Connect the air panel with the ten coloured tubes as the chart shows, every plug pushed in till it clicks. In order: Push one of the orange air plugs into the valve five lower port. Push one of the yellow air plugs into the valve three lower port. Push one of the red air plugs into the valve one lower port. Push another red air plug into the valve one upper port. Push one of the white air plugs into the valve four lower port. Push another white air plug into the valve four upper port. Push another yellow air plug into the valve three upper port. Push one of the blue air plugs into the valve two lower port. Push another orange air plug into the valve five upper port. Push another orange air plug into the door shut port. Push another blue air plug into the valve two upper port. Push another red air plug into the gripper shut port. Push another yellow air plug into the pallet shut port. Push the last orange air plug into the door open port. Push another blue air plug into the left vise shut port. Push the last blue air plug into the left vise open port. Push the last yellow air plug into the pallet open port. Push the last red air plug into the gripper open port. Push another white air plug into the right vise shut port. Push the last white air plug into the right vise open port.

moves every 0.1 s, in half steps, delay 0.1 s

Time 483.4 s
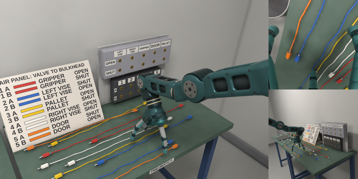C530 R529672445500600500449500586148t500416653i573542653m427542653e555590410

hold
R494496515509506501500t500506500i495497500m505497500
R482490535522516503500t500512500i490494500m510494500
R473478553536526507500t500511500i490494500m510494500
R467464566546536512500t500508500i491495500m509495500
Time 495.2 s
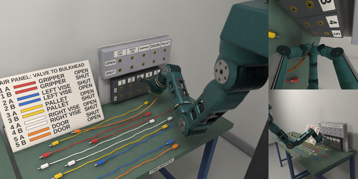C530 R540660537498552585565436541000t500489650i500500646m488507650e564642435

R549522566496454489500
R526540553497468490500
R502552537498484494500
R488554527
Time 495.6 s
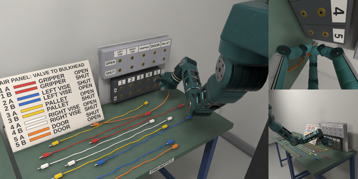C530 R550665551475556579542433561000t500489650i500500646m488507650e572632450

R482540521
R485522518
R492510509
Rt500515492i489493491m519489486
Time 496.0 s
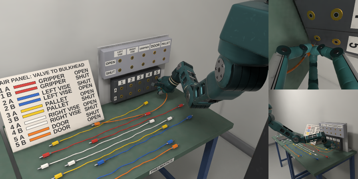C530 R547673556474556578540433562000t500489650i500500646m488507650e571627455

Rt500513493i491495493m517490488
hold
hold
R495498504501502502500
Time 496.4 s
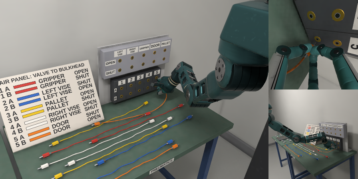C530 R547673556474556578540433562000t500489650i500500646m488507650e571626456

R490498508501504502500
R490498509
R492498509502502499500
R491498511
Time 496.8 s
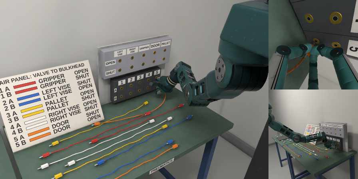C530 R545673557475556579542433561000t500489650i500500646m488507650e570625456

R491500511
Rt500514493i490494493m518490488
Rt500515492i488493492m520489487
R497498503t500518490i486492489m522487484
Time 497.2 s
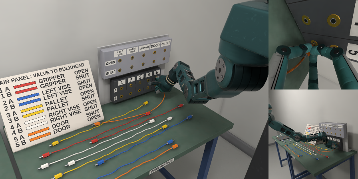C530 R544673559476555580542432560000t500489650i500500646m488507650e569624458

Rt500520488i483490486m525485481
R495500504t500522486i482489483m527484478
R494500506i481489483
R490500509
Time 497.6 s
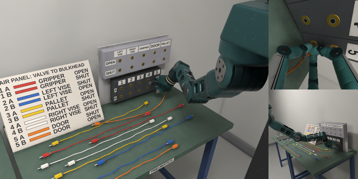C530 R544673559476555580542432560000t500489650i500500646m488507651e569623458

R489500512
R489500512
R488500514
R485500518
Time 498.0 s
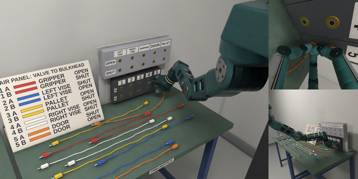C530 R544673560476556579542432560000t500489650i500500646m488507651e569621460

R485502520
R483502520
R485502518
R483502520
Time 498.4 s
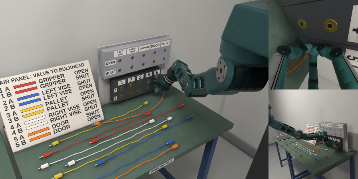C530 R543673561476556579542433561001t500489650i499499645m488507651e568618462

hold
hold
R485504518i483490485
hold
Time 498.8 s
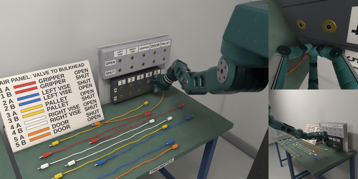C530 R542673562476556579542433560002t500489650i498499644m488507651e568616463

hold
R489504512i484491486
R494504506t500512492i494497494m518490486
R496504501t500492500i515509505m498501498
R499504498t500478503i530517508m483510502
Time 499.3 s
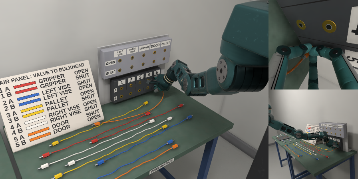C530 R542673562476555580542432560002t500488650i498499644m488507651e568618462

R503502491t500476504i534520509m480511503
R508496485t500484502i537521508m480511503
R517482474t500495500i534520506m492504501
R524472458500502500500i529517503m499501500
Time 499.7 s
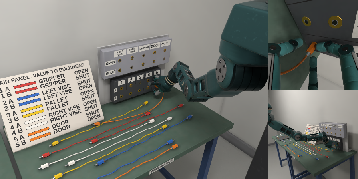C530 R544674559475555580542432560044t500465653i518511649m471517653e569623459

R524468439499514504500t500501500i520512501
R518466427501526508500i499500500
R497466421502542514500i488493500
R477468423504554518500i486492500
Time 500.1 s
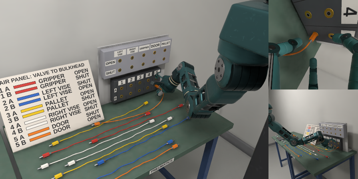C530 R548668548481554582550434556066t500465653i545526652m469518653e571636445

R462474428502560520500i490494500
R454478435502560520500
R449484447504560520500
R445490459504560520500
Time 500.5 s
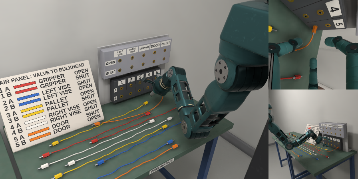C530 R542661533508552585576441529054t500465653i531518653m469518653e564645429

R436496471502558520500
R428500479502558520500
R426506486504558520500
R432516491504552518500
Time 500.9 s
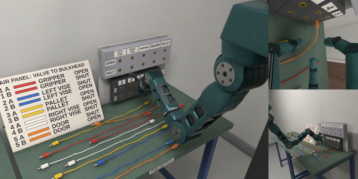C530 R530660526536553577588452491054t500465653i530517653m469518653e554645427

R454538496502536514500
R482560502501520508500
R499568504
R504558505501502502500
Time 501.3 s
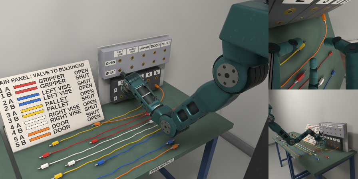C530 R520668526551556565585461466054t500465653i530517653m469518653e545640430

R505536503
R503514501
hold
hold
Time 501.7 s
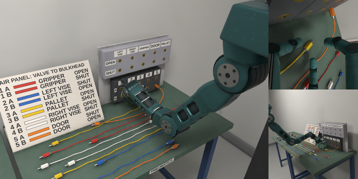C530 R521676526552556565585462465054t500465653i530517653m469518653e545641430

hold
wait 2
R501498502
hold
hold
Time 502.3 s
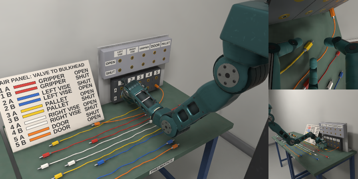C530 R521676526552556565586462465054t500465653i530517653m469518653e546641430

hold
R508510504499492498500t500505500i495497500m505497500
R515518508497486497500
R518520511497486497500t500505500i495497500m505497500
R516518510499488498500t500505500i495497500m505497500
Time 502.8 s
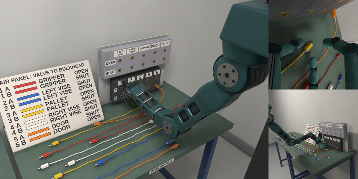C530 R523677527549556567587460470046t500469653i527515653m472516653e547641429

R513520508499490498500t500505500i495497500m505497500
R511518507t500505500i495497500m505497500
R506514506499496498500t500505500i495497500m505497500
R503512503t500505500i495497500m505497500
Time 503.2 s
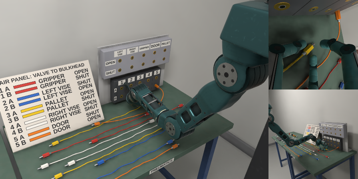C530 R525681529545556570588459476033t500475653i521512653m478513653e550642429

R503510501t500505500i495497500m505497500
R501508502t500505500i495497500m505497500
R500510500t500505500i495497500m505497500
R500512500t500502500i495497500m501500500
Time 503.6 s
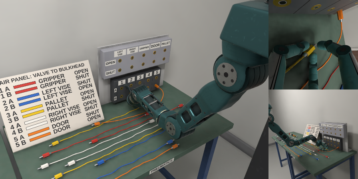C530 R526683530545555570588458477019t500482652i515509653m484509653e550642429

R500516500i498499499m502499499
R502518499t500510495i488493492m513492492
R502518499t500519489i478487483m524486484
Rt500525484i473484477m531482476
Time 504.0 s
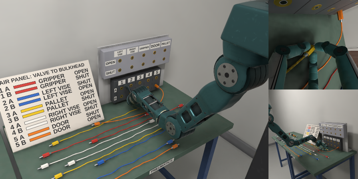C530 R526683530545555571588459477011t500485652i509505651m486508652e550642429

Rt500524485i480488483
R499518498t500522487
Ri482489485
hold
hold
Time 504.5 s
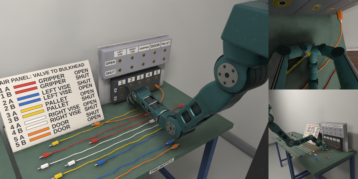C530 R526683530545554571588459476002t500488650i502501646m488507651e550642430

R498488494
R497458490496498501500
R497430490498488501500
R504424488498474501500
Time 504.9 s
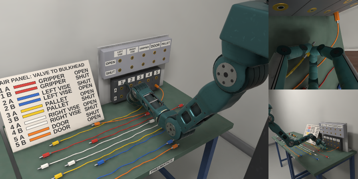C530 R525678529543556571588459478000t500489650i500500645m489506651e550643429

R513436489497458499500
R519450494496444499500
R518458498496438499500
R516462503498436501500
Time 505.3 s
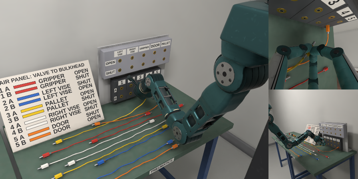C530 R527665527518558580590458509000t500489650i500500645m489506651e557646426

R513470508498436501500
R509478514496436501500
R505488522496436499500
R499500530496438499500
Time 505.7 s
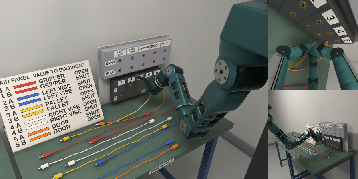C530 R528660529481559578577459550000t500489650i500500645m489506651e564644431

R494520533497450499500
R488540535498464501500
R485554530498480501500t500518489i486492488m526485480
R481556527t500519488i485491487m527485479
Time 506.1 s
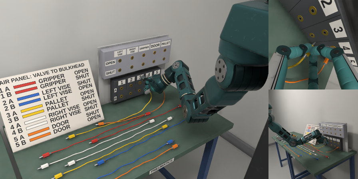C530 R526665536456560567556460572000t500489650i500500645m489506651e567637444

R483542520t500520487i484491486m528484477
R487522517
R492508509
Rt500515492i489494492m522487484
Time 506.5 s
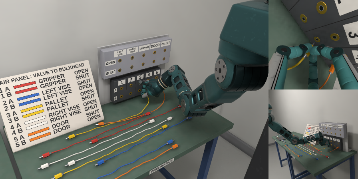C530 R523673540456561566555461573000t500489650i500500645m489506651e566633449

R500500500t500513493i492495494m520489486
hold
hold
R497498505497504497500
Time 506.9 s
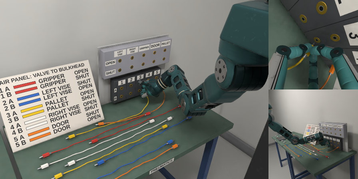C530 R523673540456561566556461573000t500488650i500500645m489506651e566632449

R494498508494506496500
R492498509494506496500
R492500509
R491498511
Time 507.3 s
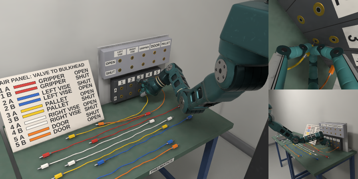C530 R522673541460564566557461572000t500488650i500500645m489506651e565631451

R493500511
R494500508
Rt500515492i490494492m521488485
Rt500517490i487493490m524486482
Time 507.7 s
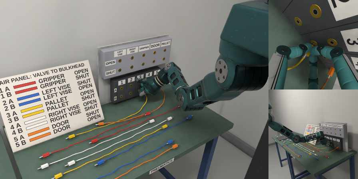C530 R521673543460564566557462572000t500488650i500500645m489506651e564629453

Rt500520488i485491487m527484479
Rt500521487i483490485m529483477
R494498506m529483476
R492500509
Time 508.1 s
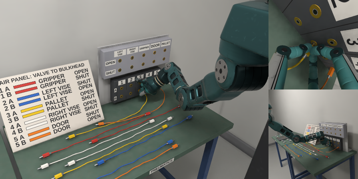C530 R521673543460564566557462572000t500489650i500500645m489506651e564629453

R489500512
R489500512
R488500514
R487502517
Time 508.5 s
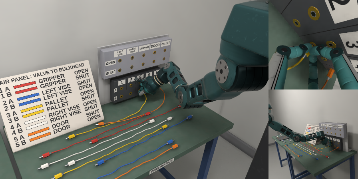C530 R520673544460564565557462573000t500489650i499500645m489506651e563627454

R485502520
R483502520
R482502523
R484504522
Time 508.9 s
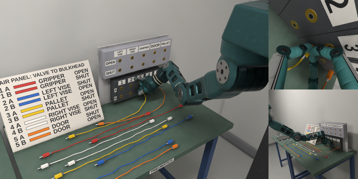C530 R519673545460565565557462573001t500488650i499499645m489506651e562625456

R484504522
hold
hold
R490504514t500519488i488493489m527485479
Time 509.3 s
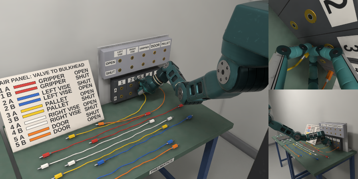C530 R519673546460564565557462573002t500488650i498499644m489506651e562624457

R494502508t500509495i500500499m515491490
R500502500t500497501i514508507m500500499
R504502494t500492502i520511508m494504501
R511502484505496503500t500491503i522513509
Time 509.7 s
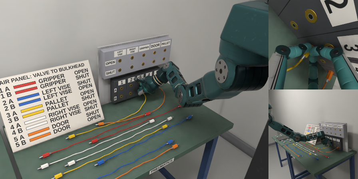C530 R519673545460564566557461572002t500486651i500500645m488507651e563626455

R516504478511492507500t500493502i523513508m494503501
R518508477511492509500t500498501i519511506
R518510477508492506500i506503502
R512506486505496503500t500501499i497498499m500500501
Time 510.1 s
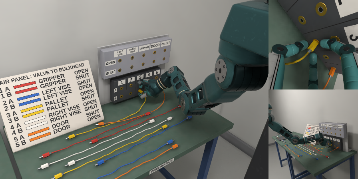C530 R522674541454557568556459572030t500479653i524514654m482510652e566632450

R504502494503498501500i493496498m501500500
Rt500501500
hold
R498500501t500502500i497498500m503499500
